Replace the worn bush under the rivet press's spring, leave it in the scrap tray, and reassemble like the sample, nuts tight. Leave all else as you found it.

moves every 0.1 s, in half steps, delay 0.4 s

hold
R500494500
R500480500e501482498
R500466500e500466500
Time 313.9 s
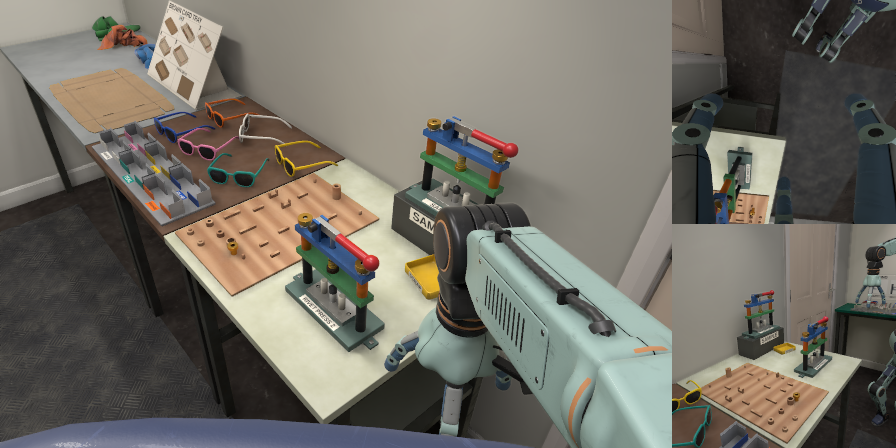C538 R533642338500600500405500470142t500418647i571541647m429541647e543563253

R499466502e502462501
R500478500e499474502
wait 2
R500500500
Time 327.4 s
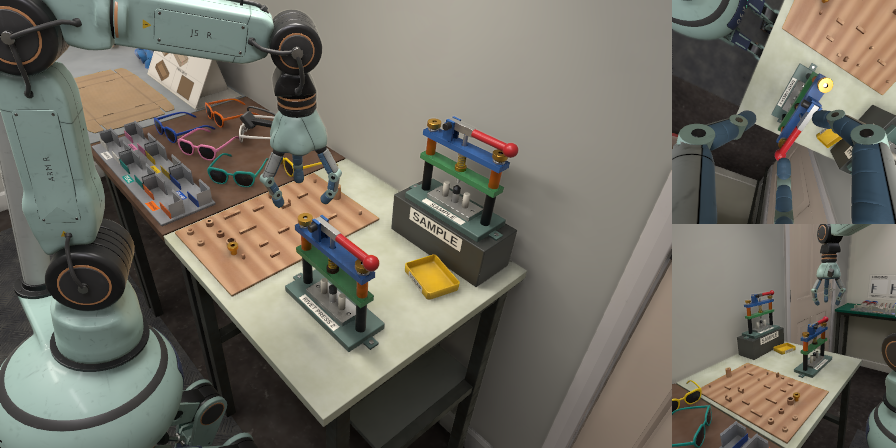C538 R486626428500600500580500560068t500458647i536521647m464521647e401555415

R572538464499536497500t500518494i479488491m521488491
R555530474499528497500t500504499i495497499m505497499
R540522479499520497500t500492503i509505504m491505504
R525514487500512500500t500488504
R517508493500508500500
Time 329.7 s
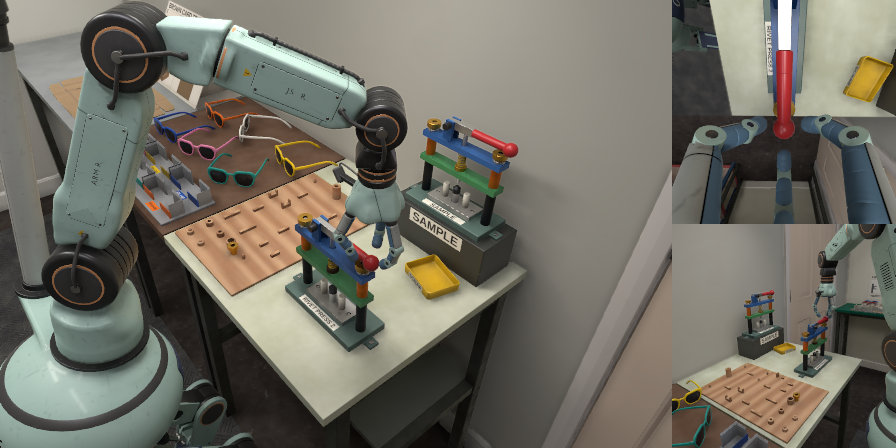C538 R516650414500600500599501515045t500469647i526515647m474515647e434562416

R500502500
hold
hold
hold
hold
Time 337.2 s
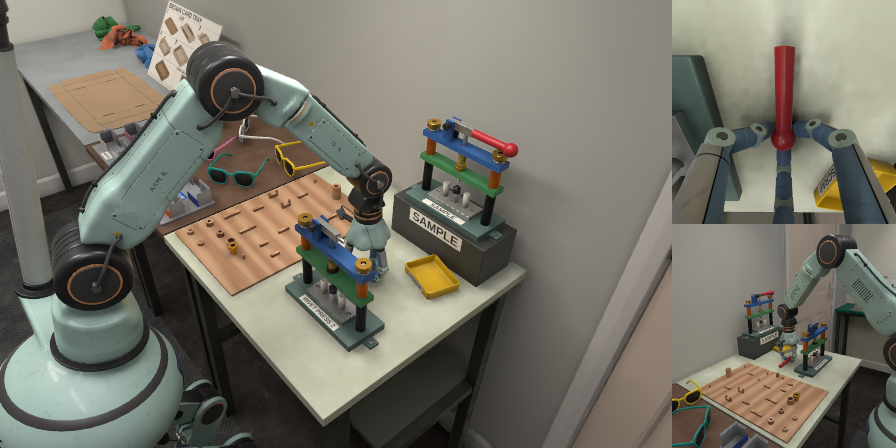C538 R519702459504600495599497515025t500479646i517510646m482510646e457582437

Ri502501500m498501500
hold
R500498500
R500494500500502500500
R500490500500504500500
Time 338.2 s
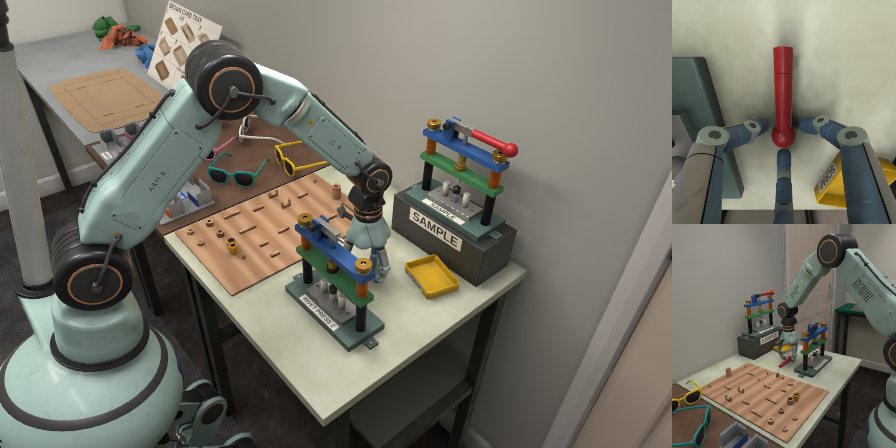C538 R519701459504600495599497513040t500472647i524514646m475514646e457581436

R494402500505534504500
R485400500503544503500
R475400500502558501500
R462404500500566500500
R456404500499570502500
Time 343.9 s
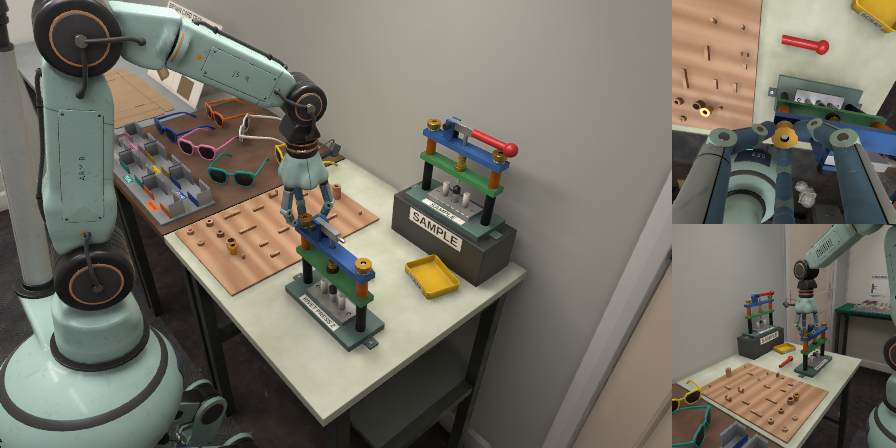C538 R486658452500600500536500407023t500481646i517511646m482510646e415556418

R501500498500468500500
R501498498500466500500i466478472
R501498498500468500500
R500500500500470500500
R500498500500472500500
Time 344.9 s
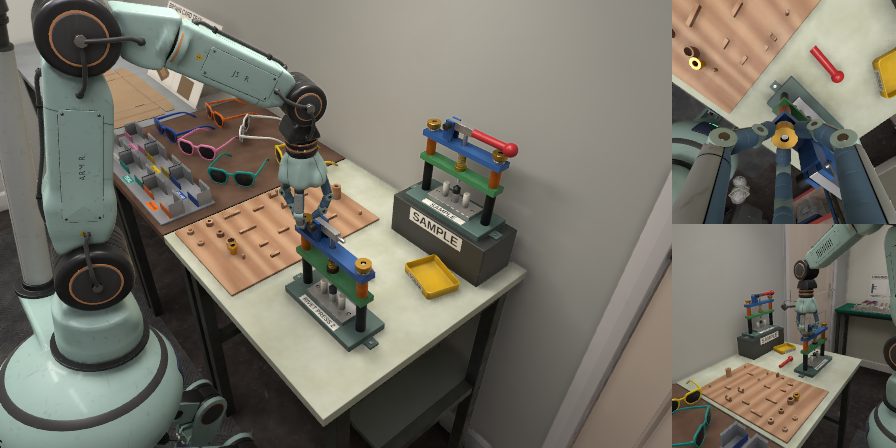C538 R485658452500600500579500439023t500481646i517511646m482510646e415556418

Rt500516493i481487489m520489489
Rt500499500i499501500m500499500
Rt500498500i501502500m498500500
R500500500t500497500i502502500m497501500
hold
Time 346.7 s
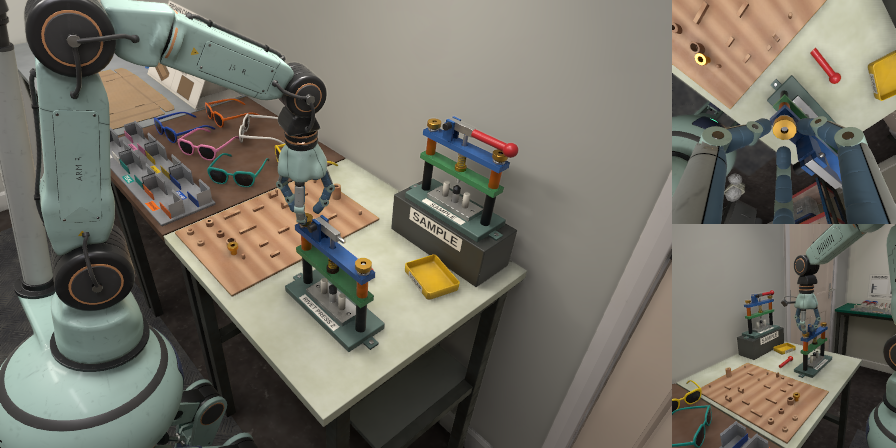C538 R485653452500600500581500441034t500475647i522513646m479512646e413556417

R500502500501534498500t500512500i490494500m510495500
R500502500501568498500
R500500500500586500500t500511500i490494500m510494500
R500500500500590500500i495497500m504497500
R500502500500592500500t500503499i497498499m503498499
R500502500500592500500t500509496i489493494m511494494
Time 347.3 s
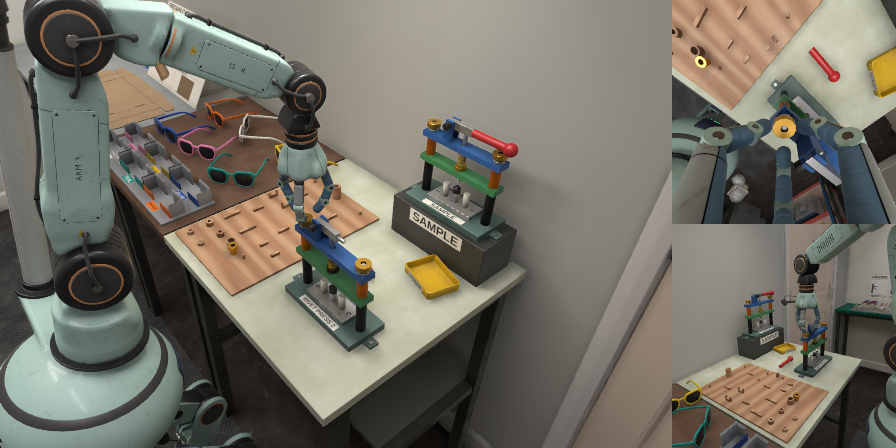C538 R485653452501600500574500433029t500478647i520512647m480511646e413556417

R500502500500594500500t500500501i499499500m501500500
R500502500500592500500t500498501
R500502500500592500500t500497501
R500500500500588500500
R500500500500570500500
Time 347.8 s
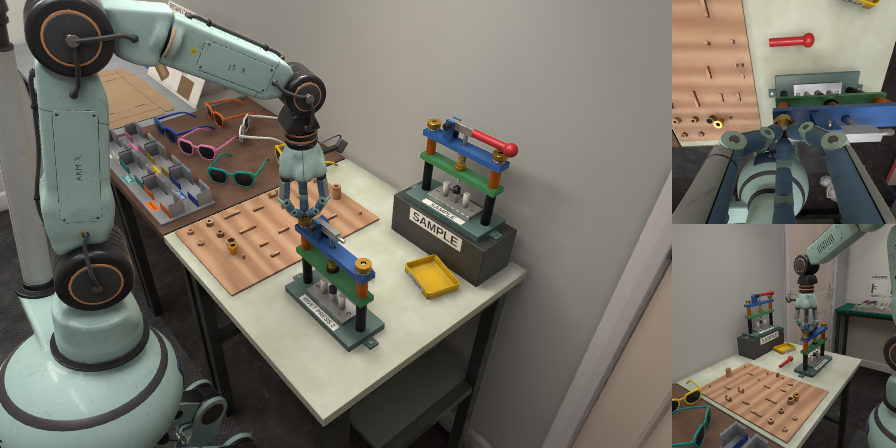C538 R485653452500600500492500400000t500492645i507504644m493504644e413556417

R500500500500550500500
R500500500500526500500
hold
hold
hold
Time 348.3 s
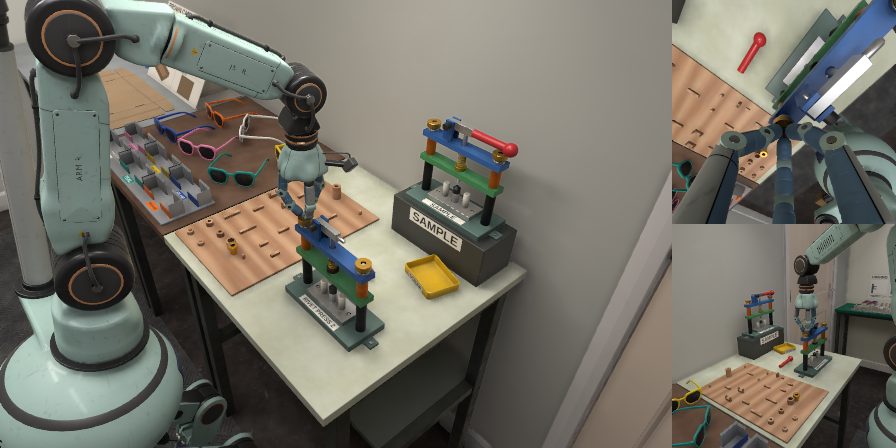C538 R485653452500600500429500429006t500489646i510505646m490506646e414556417

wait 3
R502510501
R502520501500492500500
R500516500500450500500
R500514500499406502500
R500514500499384502500t500499501m500500501
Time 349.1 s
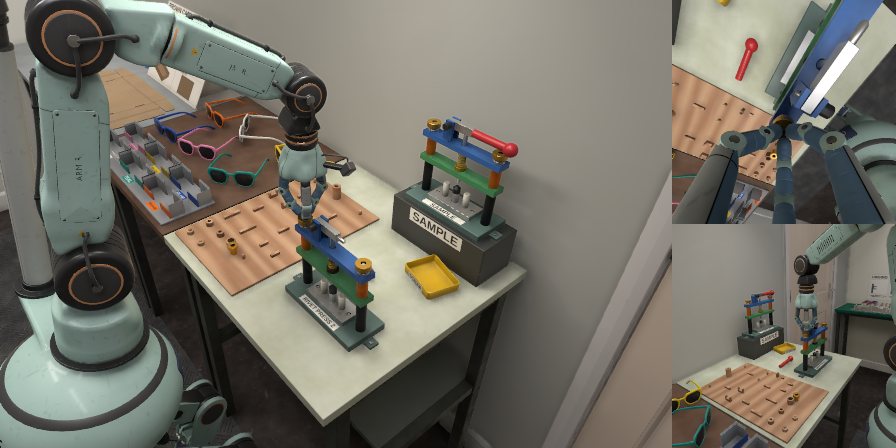C538 R485653452500600500422500438006t500489646i510505646m490506646e414556417

R500514500500380500500
R500514500500378500500t500501500i498498499m502499499
R501514498499378502500t500505498i494496497m507496497
R501514498499378502500t500506497i492495495m509495495
R499512497498380499500
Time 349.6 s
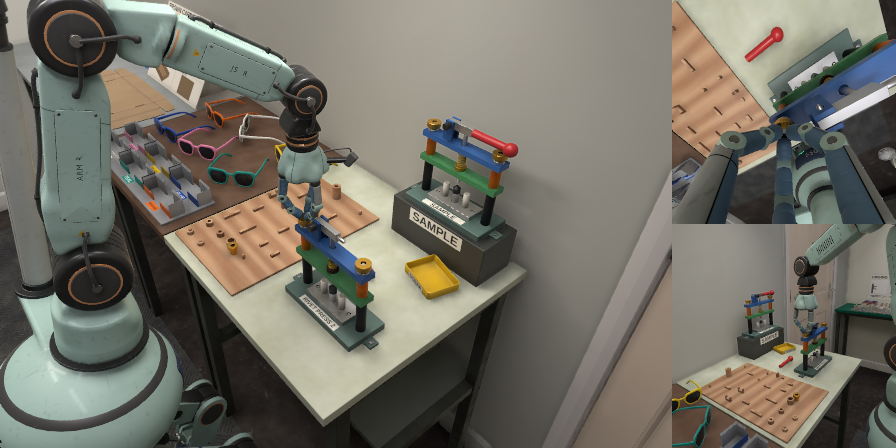C538 R486654452500600500467500405006t500490646i509506646m490506646e414556418

R497510495498378499500t500496502i503502502m497502502
R499510496498376499500t500495503
R500510494499378502500i503502502
R499510496499378502500t500495504
R501512496498380499500i503502502
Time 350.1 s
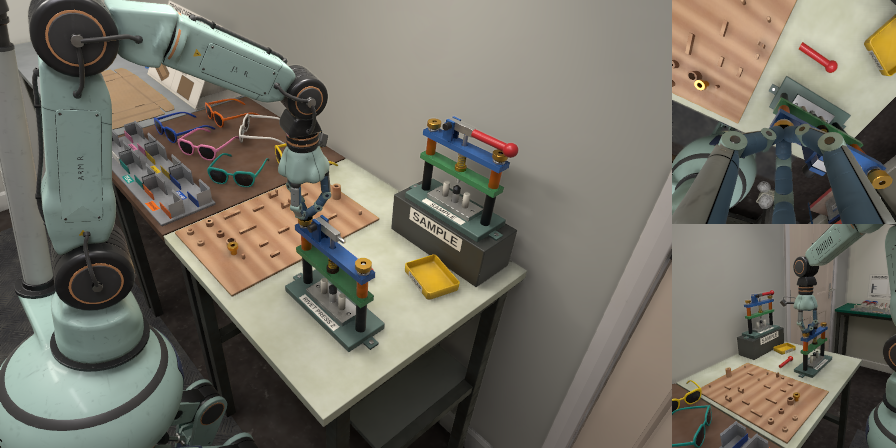C538 R486655453501600501578500438000t500492644i506504644m493504644e414556418

R501512496498378499500t500494504i503502502m497502502
R501512496500378500500i503502502
R503512497500378500500m497502502
R503514497500378500500t500493503i503502502
R504514499498380499500t500492503m497502502
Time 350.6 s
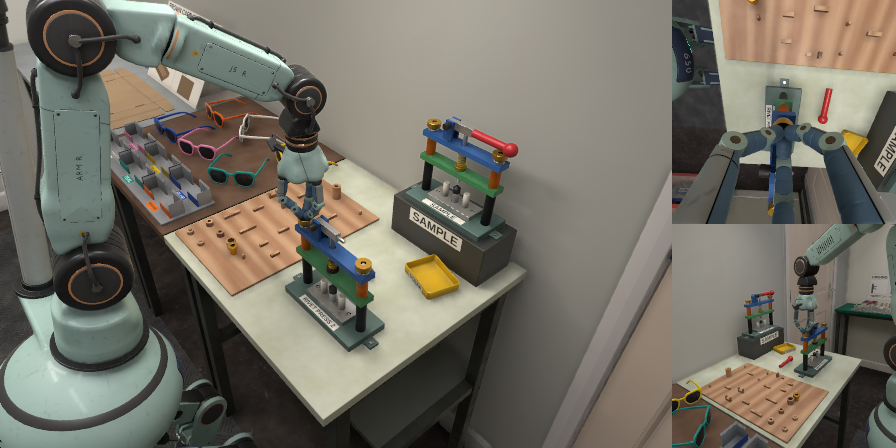C538 R485654452501600501590499543002t500491646i508505646m492505646e414556417

R504514499500378500500i503503502m496502502
R504514499500380500500t500492504
R504512499500378500500t500492504i504504502
R504512501500378500500t500491504
R504514501500378500500m495503502
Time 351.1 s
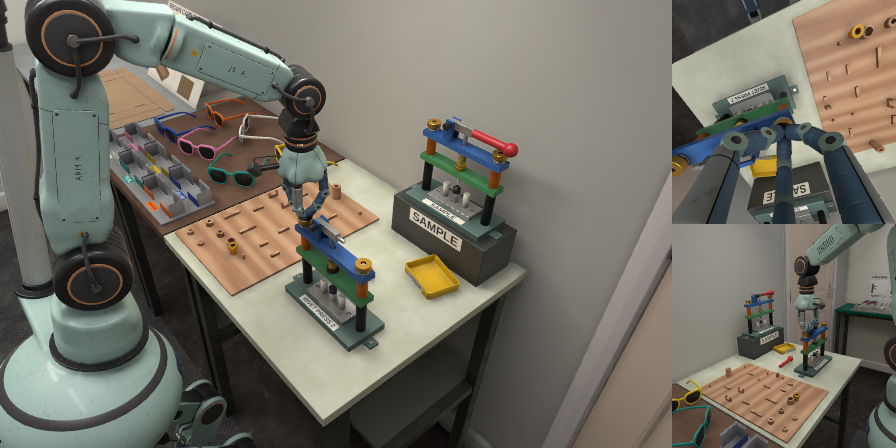C538 R485654452500600500501500600003t500491646i509504646m492505646e414556417

R504514501500376500500t500490504
R503512503500378500500i504504503m495503503
R501512503500388500500t500489504m495503503
R501502503500428500500m494503503
R499494502499474502500t500489504
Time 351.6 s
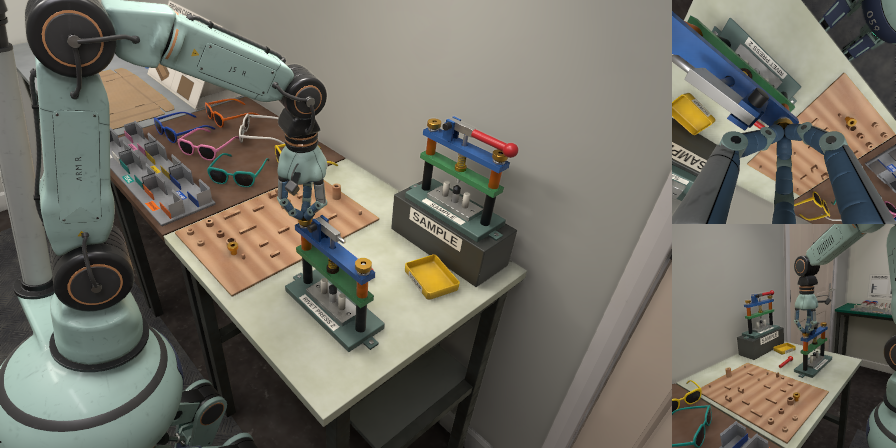C538 R485654452500600500416500554003t500491646i509505646m492505646e414556417

R499494502t500492503
Rt500504499i500499500m501499500
Rt500508497i498498498m503498498
Rt500508497i497498498m504498498
hold
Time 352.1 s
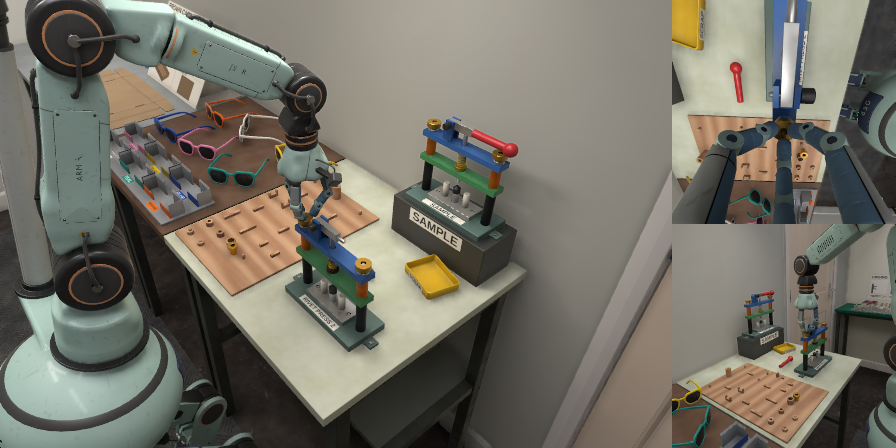C538 R486653452500600500402500480017t500480650i512508649m487508648e414556417

hold
Ri499499500
hold
hold
R502500501500550500500
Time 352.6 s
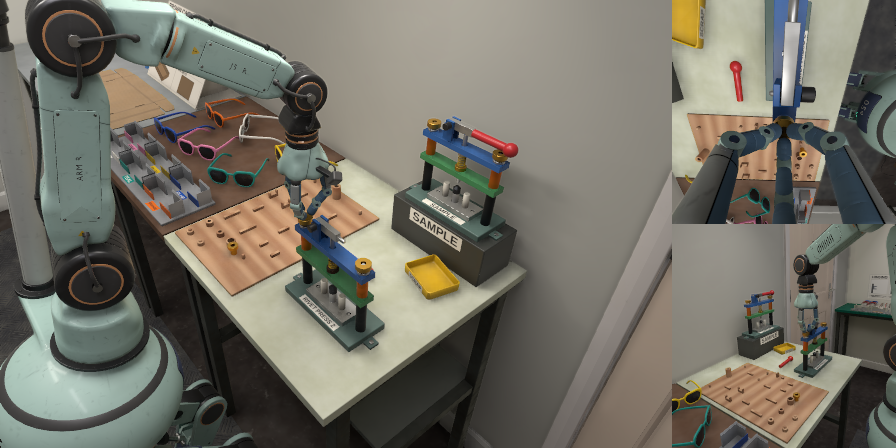C538 R486653452500600500402500480007t500489647i510506647m490506647e414556417

R502500501501598498500
R500500500501616498500
R498500499500620500500
R500500500500622500500
R502500501498620499500
R500500500498622499500
R500500500500620500500
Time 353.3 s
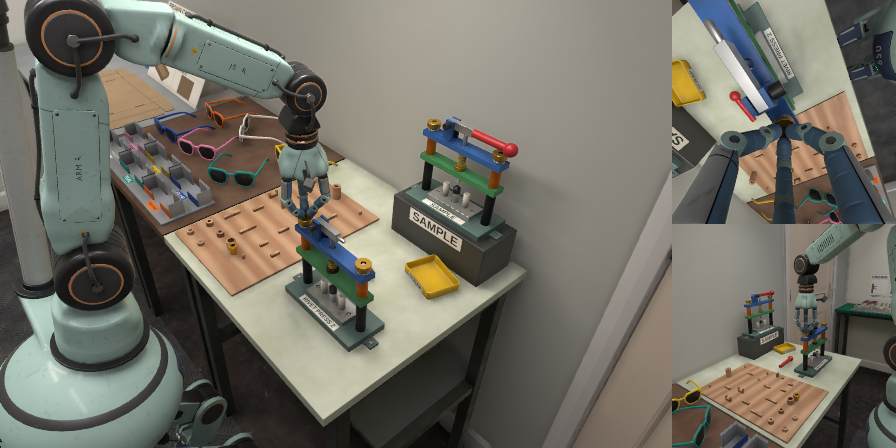C538 R486653452501600500412500547006t500489647i509506647m490506647e413556417

R500500500500620500500
R500500500500620500500
R500500500500620500500
R500500500498620499500
R500500500498620499500
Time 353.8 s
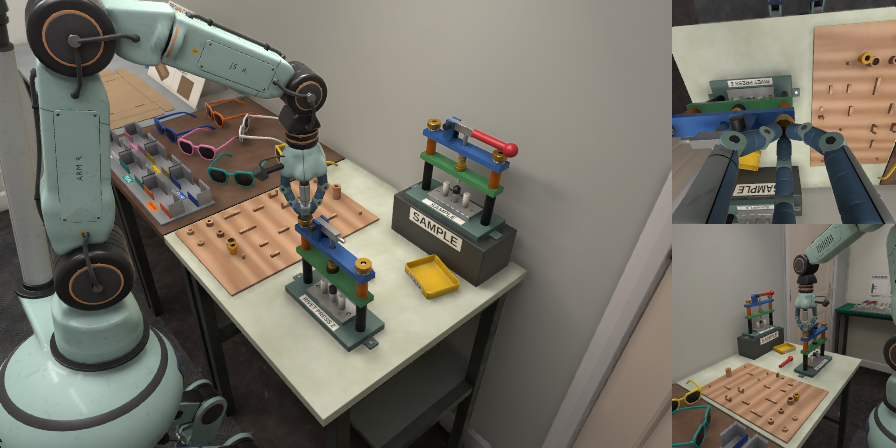C538 R486653452500600500504500600006t500489647i509506647m490506647e414556417

R500502500501620498500
R500502500501618498500
R500500500500620500500
R500500500500620500500
R500500500498622499500
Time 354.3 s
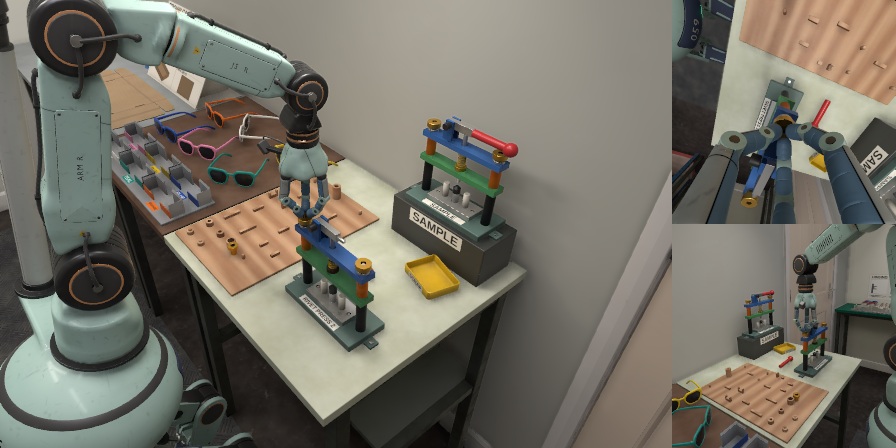C538 R486653452500600499591501541006t500489647i509506647m490506647e414556418

R500500500498620499500
R500500500501620498500
R498500499501618498500
R498500499500620500500
R500500500498622499500
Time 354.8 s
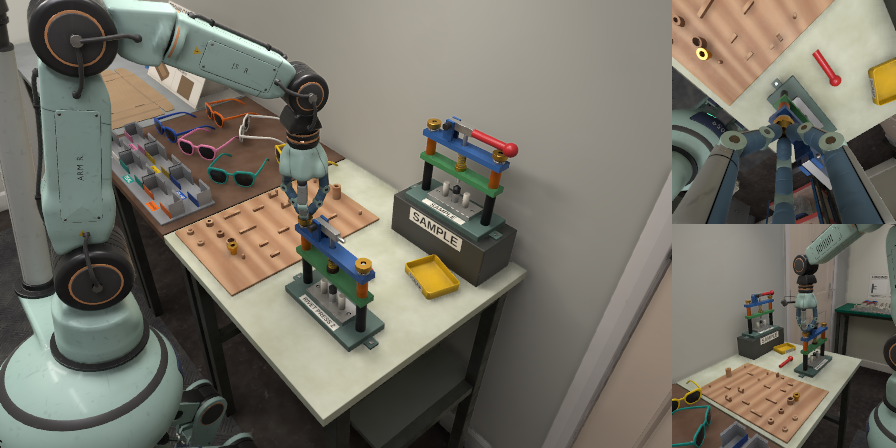C538 R486653452499600499577500436006t500489647i509506647m490506647e414556418

R502500501498622499500
R500500500500618500500
R500500500501610498500
R500508500498572499500
R500514500500518500500
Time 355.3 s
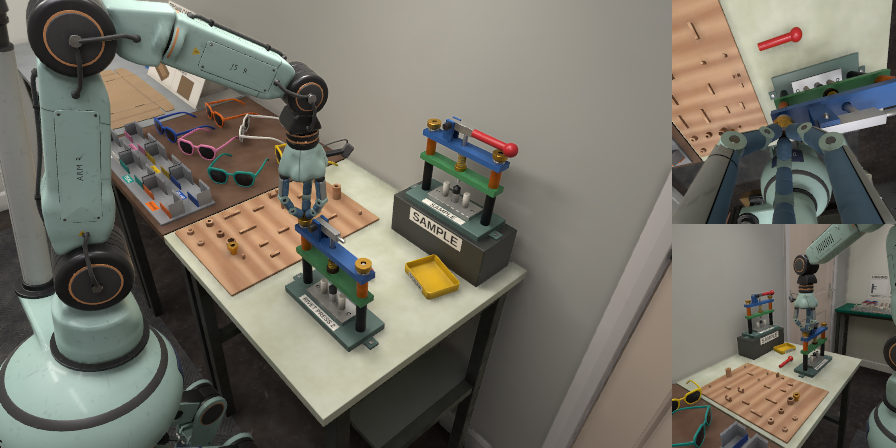C538 R486653452500600500476500403006t500489647i509506647m490506647e414556417

R503512499500454500500
R500510500500406500500
R500510500499384502500i502499500m501500500
R500510500499378502500
R500510500499378502500
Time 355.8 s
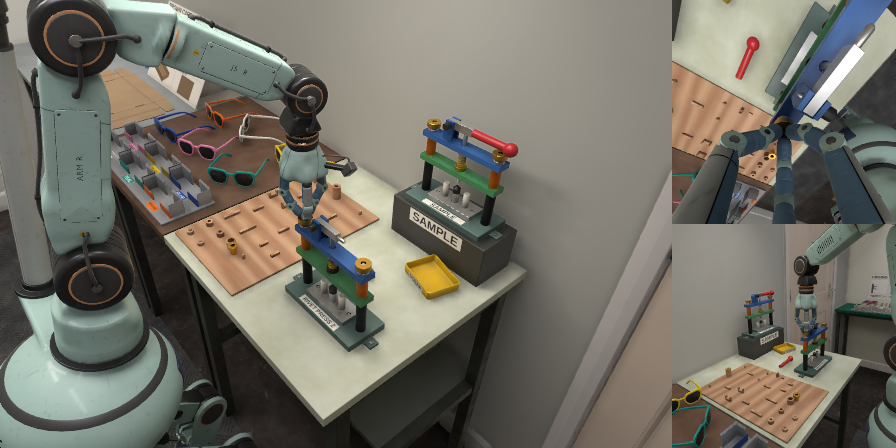C538 R486654452500600500427500432006t500489646i509506646m490506647e414556417

R500510500501376503500
R501510498501376503500
R501510498500376500500t500499501i501500501
R500510500500378500500
R501510498500378500500
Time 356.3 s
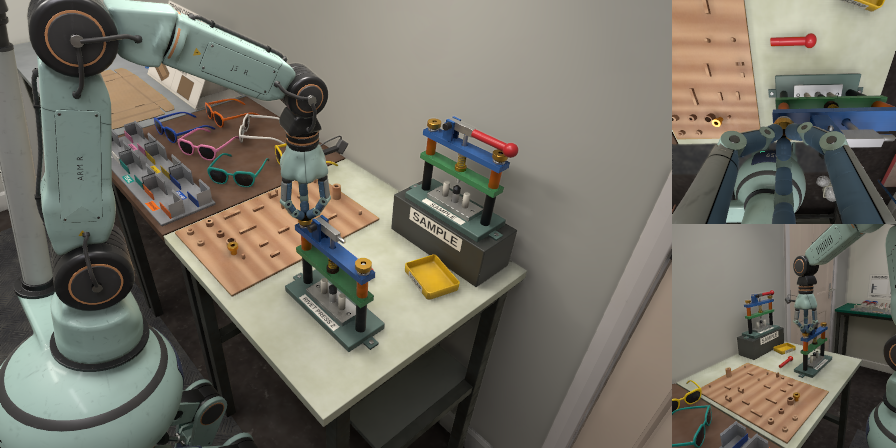C538 R486654452499600500534500406006t500489646i509505646m490506646e415556418

R501510498499376502500m502501501
R501510498499376502500i502501501
R501510498499380502500
R500510500500376500500
R500510500500376500500
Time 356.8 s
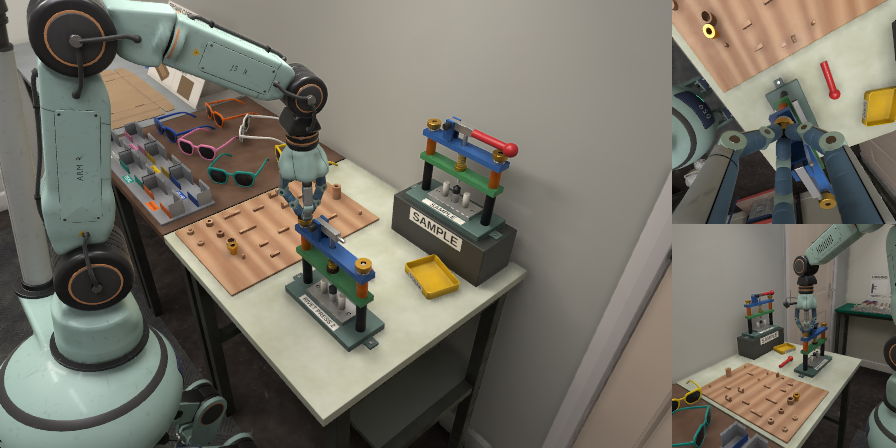C538 R486654452500600500600500491006t500489646i510505646m490505647e414556418

R500510500499376502500i500502501
R500510500499378502500t500498501m500502500
R500510500499378502500m500503500
R500510500499378502500m499503501
R500510500499378502500
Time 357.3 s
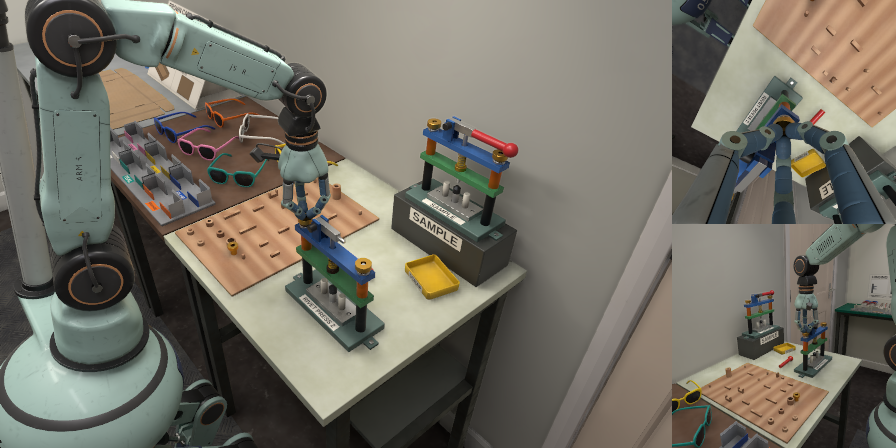C538 R486654452501600499562500579005t500489647i510505646m491504647e414556417

R500510500499378502500
R500510500499380502500t500497501
R501510498501378503500m498503501
R501510498502376501500
R500510500500378500500i502501501
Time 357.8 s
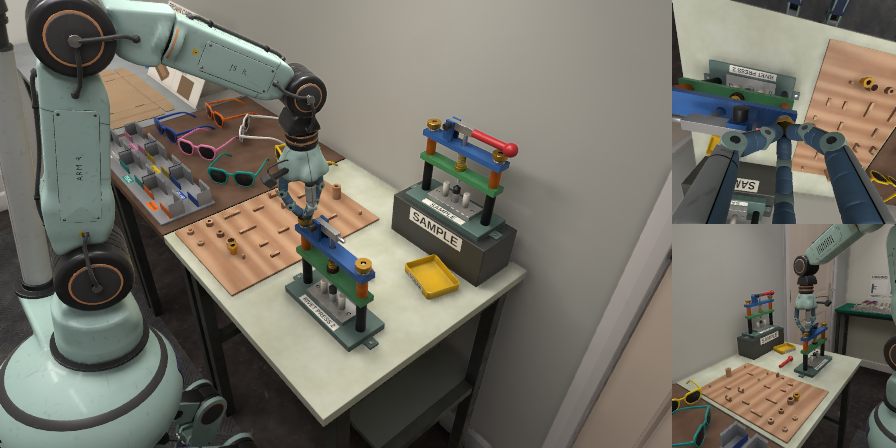C538 R486654452501600500446501584005t500490646i509506646m491505646e414556417

R500508500500388500500
R502500501499430502500t500496502i503500502
R500492500500470500500
R500492500i502499501m499501501
R500496500500498500500t500501500i500499500m500499500
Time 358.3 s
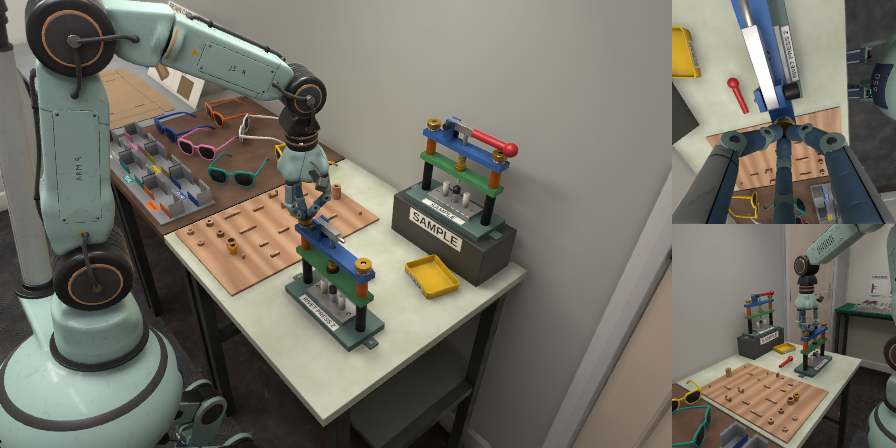C538 R486654452500600500400500501005t500490646i509506646m491505646e414556417

Rt500502499i499499499m501498500
Rt500503499m501498499
Ri499500499
hold
hold
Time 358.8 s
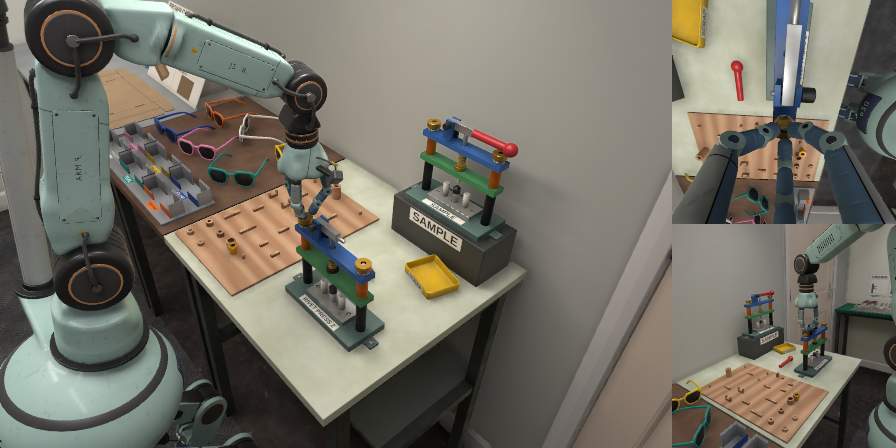C538 R486653452500600500402500479009t500487648i511506648m490507647e414556417

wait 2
R500500500500550500500
R500500500500600500500
R500500500500618500500
R500500500500620500500
R500500500500620500500
R500500500498622499500
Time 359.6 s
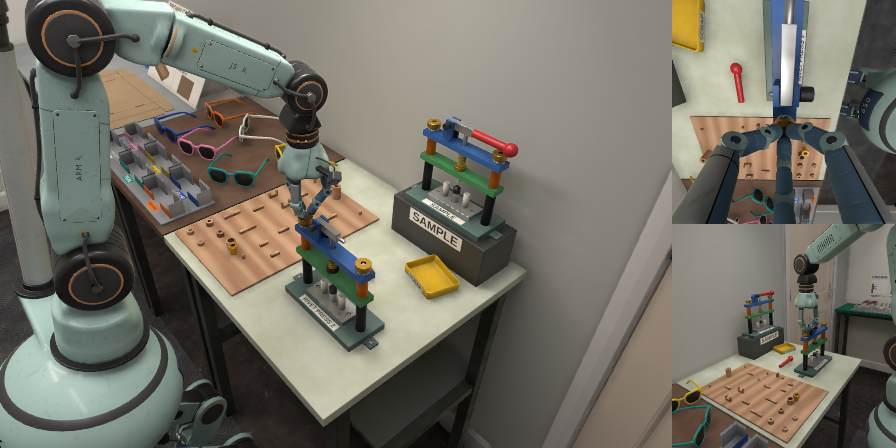C538 R486653452500600500400500493006t500489647i510506647m491506646e414556417

R500500500498618499500
R500500500500618500500
R500500500500618500500
R500500500500620500500
R500500500500622500500
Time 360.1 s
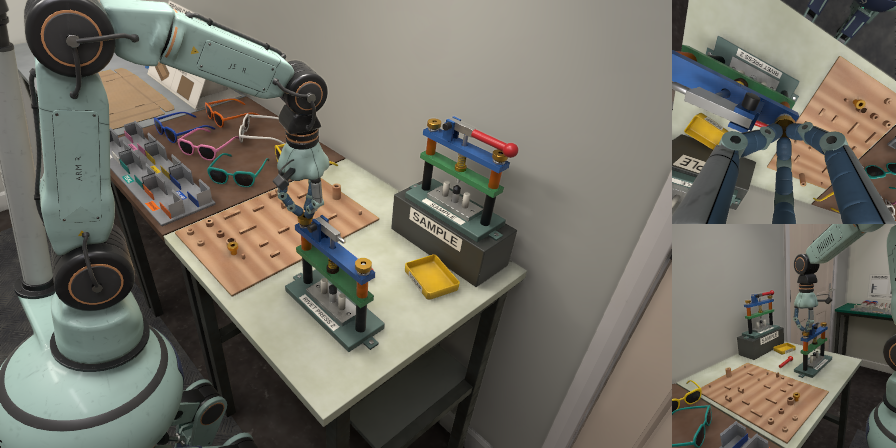C538 R486653452500600500450500587006t500489647i510506647m491506646e414556417

R500500500500620500500
R500500500500620500500
R500500500500618500500
R500500500500620500500
R500500500498620499500
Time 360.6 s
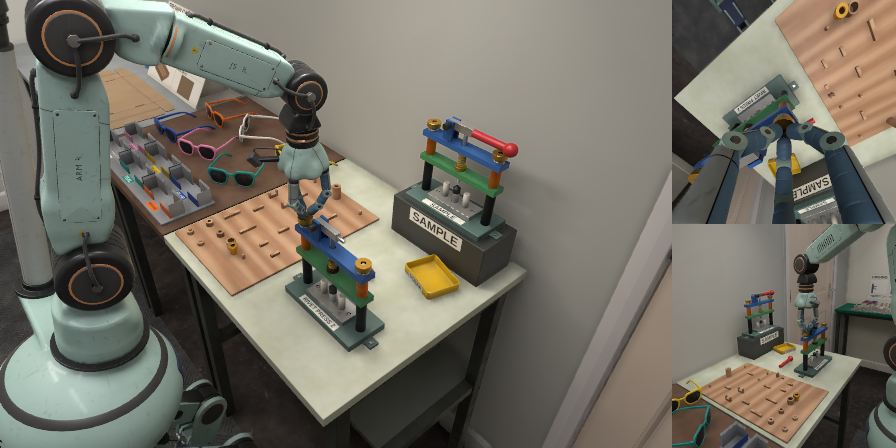C538 R486652452500600500565500576006t500489647i510506647m491506646e414556417

R500502500498620499500
R500502500500618500500
R500500500501620498500
R500500500501622498500
R498500499500620500500
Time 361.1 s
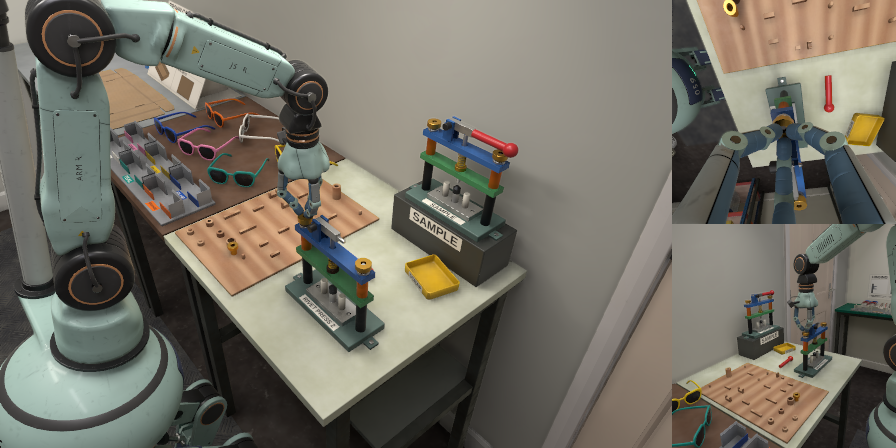C538 R486652452500600500599500486006t500489647i510506647m491506646e414556417

R500500500500620500500
R500500500500622500500
R500500500498620499500
R500500500498620499500
R500500500500614500500
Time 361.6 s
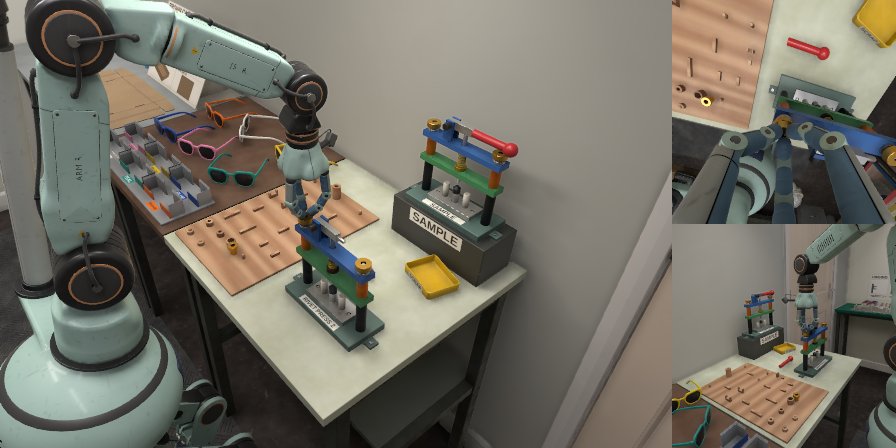C538 R486653452500600500521500402006t500489647i510506647m491506646e414556417

R500508500500572500500
R498516499500516500500
R500514500500454500500
R498510499500406500500t500499500
R498510499499382502500
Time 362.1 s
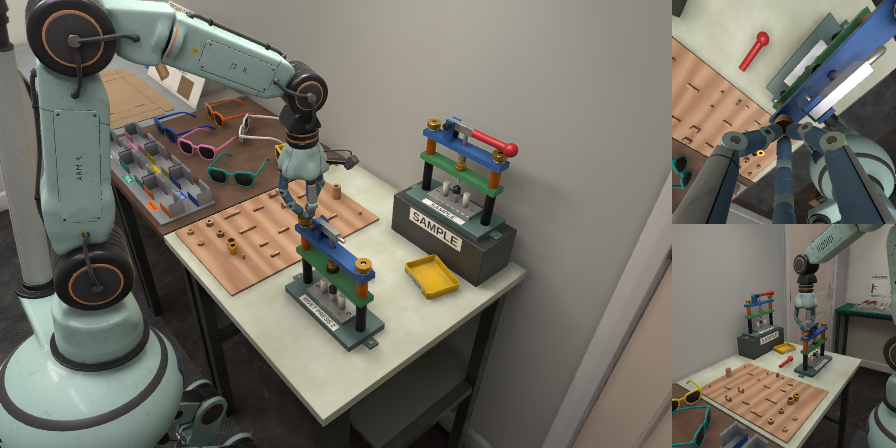C538 R486653452500600500430500429006t500489647i510506647m491506646e414556417

R498510499499376502500
R498510499499378502500t500499501i501499501m500501501
R498510499500376500500
R498510499500378500500
R499510497499378502500
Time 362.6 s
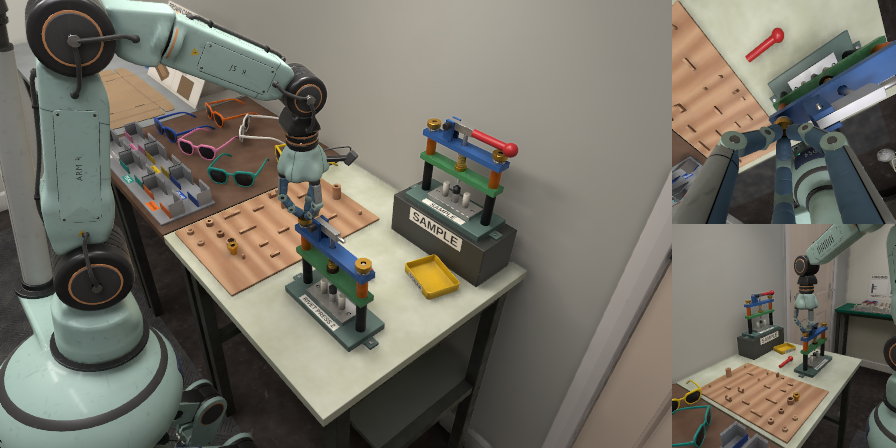C538 R486654452500600500469500405006t500489646i509506646m490505646e414556417

R499510497499376502500t500498501
R499510497499380502500m500502501
R499510497499376502500
R501510498497378501500
R501510498500378500500
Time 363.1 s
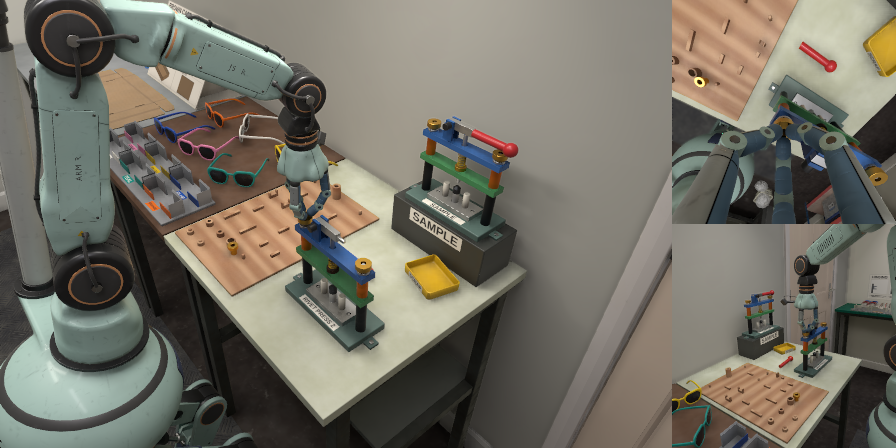C538 R486654452501600500572500431005t500489646i509506646m491505646e414556417

R501510498500378500500m499503501
R501510498500380500500
R501510498497378501500
R501510498497378501500m499503501
R501510498500378500500
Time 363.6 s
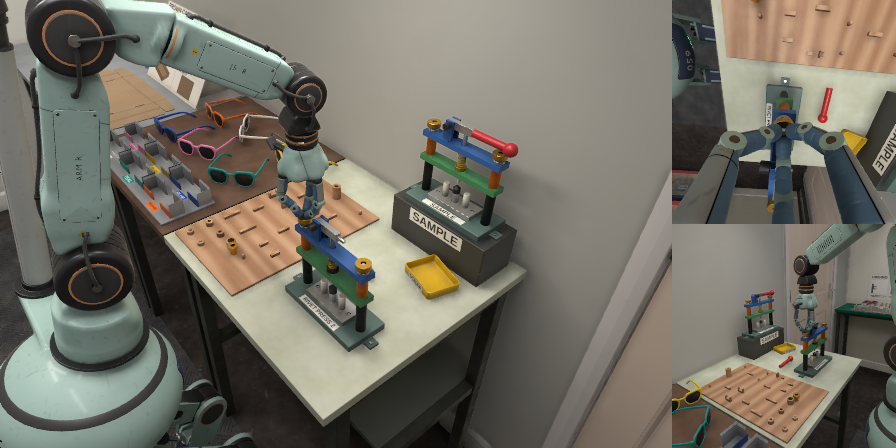C538 R486653452500600500594499535005t500489647i510505647m491505647e414556417

R501510498500378500500i501500501
R500510500500380500500m498504501
R502510501499378502500
R502510501499378502500t500498501
R502510501500376500500
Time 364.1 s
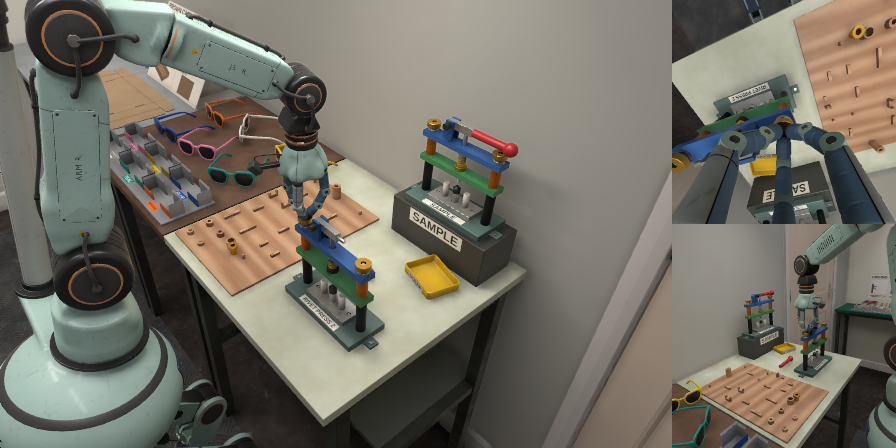C538 R486653452500600500510500600005t500489646i510506647m491505646e414556417

R500510500500378500500i502500501
R500510500500378500500
R500508500500384500500m498502501
R500502500500428500500
R500494500500472500500t500497501
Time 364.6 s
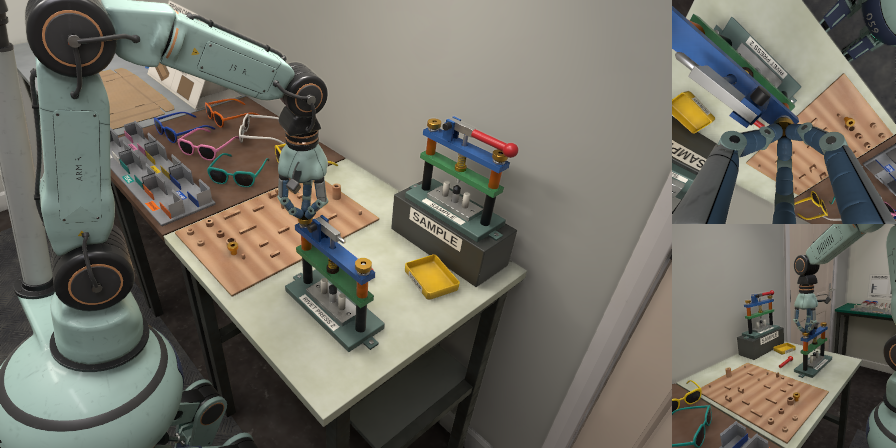C538 R486653452500600500415500553006t500489646i509506647m491506646e414556417

Rm499501501
R500496500t500501500i500500499m501499500
Ri499500499m501498499
hold
hold
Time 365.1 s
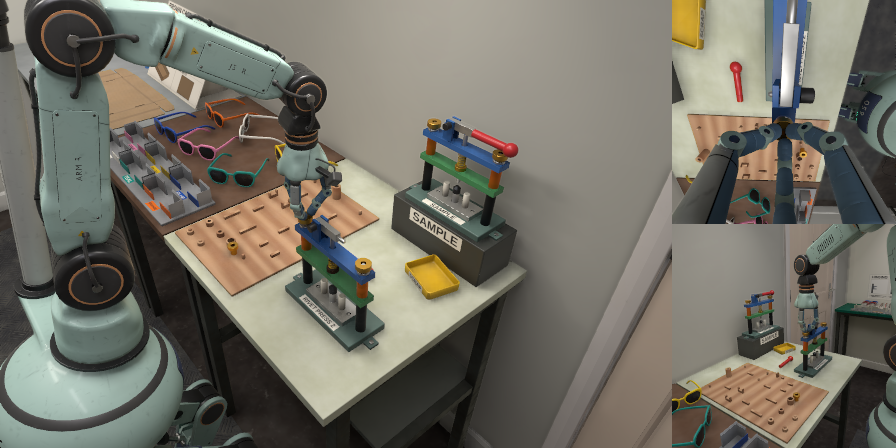C538 R486653452500600500402500479010t500487647i511506647m489508647e413556417

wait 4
R500500500500550500500
R500500500500600500500
R500500500500618500500
R500500500500620500500
R500500500500618500500
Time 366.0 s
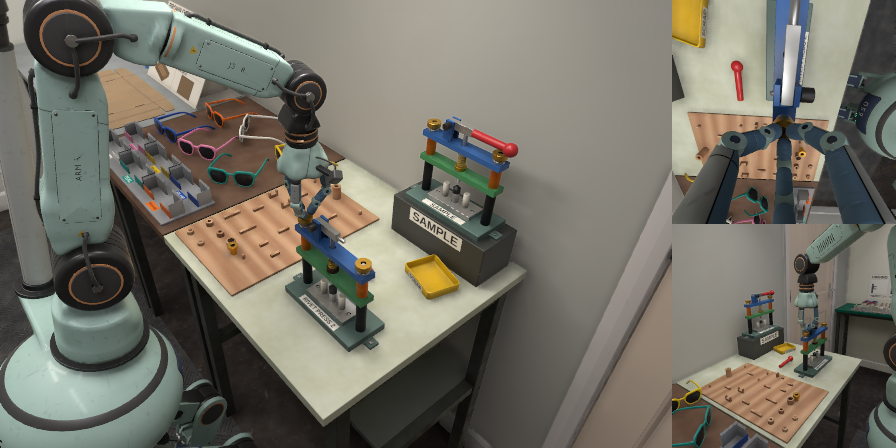C538 R486652452500600500400500493007t500489647i510506646m490506646e413556417

R500500500500618500500
R500500500500618500500
R500500500500622500500
R500500500500622500500
R500500500500618500500
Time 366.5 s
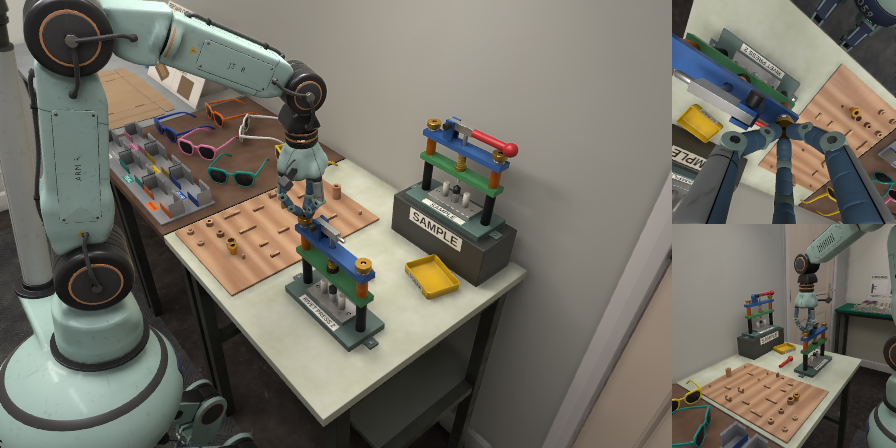C538 R486652452500600500439500580007t500489647i510506646m490506646e413556417

R500500500500618500500
R500500500500620500500
R500500500500620500500
R500500500501618498500
R500500500501620498500
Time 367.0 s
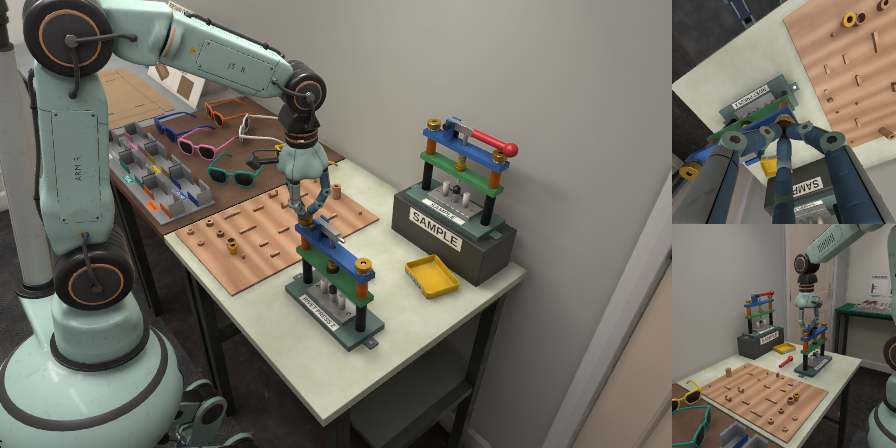C538 R486652452500600500555500583007t500489647i510506646m490506646e413556417

R500500500500620500500
R502500501500622500500
R502500501500620500500
R500500500500618500500
R498500499500622500500
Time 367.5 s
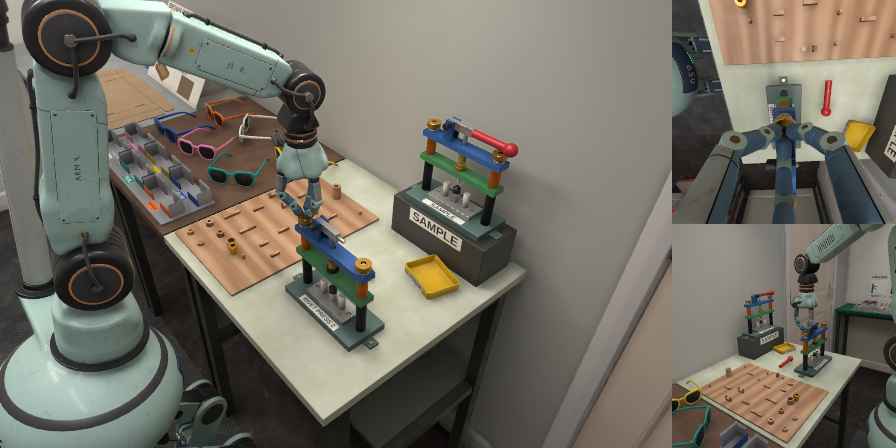C538 R486652452501600500600499499007t500489647i510506646m490506646e413556417

R500500500500620500500
R500500500500618500500
R500500500500622500500
R500500500500620500500
R500500500498622499500
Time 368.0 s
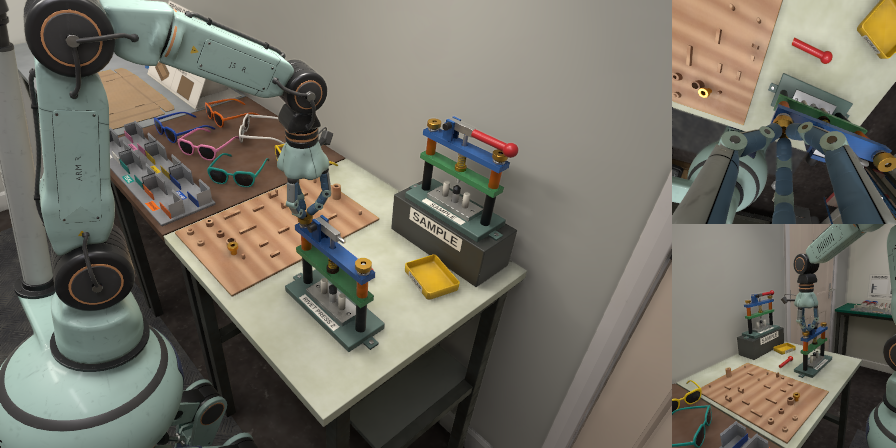C538 R486652452500600500542500409007t500489647i510506646m490506646e413556417

R500502500498612499500
R499510502501568498500
R499516502500518500500
R499512502500454500500
R498510499500404500500t500499500
